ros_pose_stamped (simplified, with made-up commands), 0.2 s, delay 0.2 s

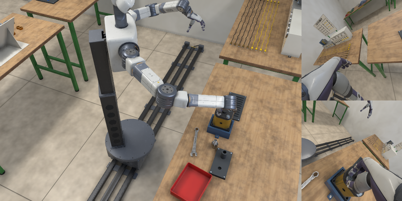R 536 -497 183, 0 0 -100, 27 96 0, 4, tips 16 33 124, 16 60 126, 7 45 63, -10 43 56, -22 42 51. L 591 205 297, 0 0 -100, -100 0 0, 96, tips 15 12 123, 21 -106 124, 4 -106 125, -13 -107 122, -28 -104 102. Base. Camera 10 -1438 1372, 9 68 -73, 99 -17 -3
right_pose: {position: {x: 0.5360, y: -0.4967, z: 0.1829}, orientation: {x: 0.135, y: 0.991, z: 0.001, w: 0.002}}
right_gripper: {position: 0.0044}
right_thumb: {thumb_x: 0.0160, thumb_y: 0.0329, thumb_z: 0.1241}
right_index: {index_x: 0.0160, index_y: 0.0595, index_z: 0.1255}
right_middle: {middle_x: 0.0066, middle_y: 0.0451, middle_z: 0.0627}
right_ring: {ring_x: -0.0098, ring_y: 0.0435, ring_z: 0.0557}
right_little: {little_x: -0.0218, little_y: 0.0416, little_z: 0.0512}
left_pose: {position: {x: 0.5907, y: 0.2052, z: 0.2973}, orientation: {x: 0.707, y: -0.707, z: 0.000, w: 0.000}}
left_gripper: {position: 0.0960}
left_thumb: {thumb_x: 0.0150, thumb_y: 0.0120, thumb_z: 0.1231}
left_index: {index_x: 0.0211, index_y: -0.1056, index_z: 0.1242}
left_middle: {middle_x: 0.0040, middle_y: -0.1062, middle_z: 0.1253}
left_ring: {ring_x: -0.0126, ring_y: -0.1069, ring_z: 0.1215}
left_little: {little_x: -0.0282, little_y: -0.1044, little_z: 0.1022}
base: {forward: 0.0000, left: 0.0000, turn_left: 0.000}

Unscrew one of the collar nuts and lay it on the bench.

right_pose: {position: {x: 0.5357, y: -0.4969, z: 0.1830}, orientation: {x: 0.179, y: 0.984, z: 0.001, w: 0.001}}
right_gripper: {position: 0.0026}
right_thumb: {thumb_x: 0.0165, thumb_y: 0.0327, thumb_z: 0.1239}
right_index: {index_x: 0.0161, index_y: 0.0595, index_z: 0.1253}
right_middle: {middle_x: 0.0066, middle_y: 0.0443, middle_z: 0.0632}
right_ring: {ring_x: -0.0099, ring_y: 0.0430, ring_z: 0.0558}
right_little: {little_x: -0.0214, little_y: 0.0416, little_z: 0.0512}
left_pose: {position: {x: 0.5904, y: 0.2051, z: 0.2976}, orientation: {x: 0.707, y: -0.707, z: 0.000, w: 0.000}}
base: {forward: 0.0000, left: -0.0001, turn_left: 0.000}
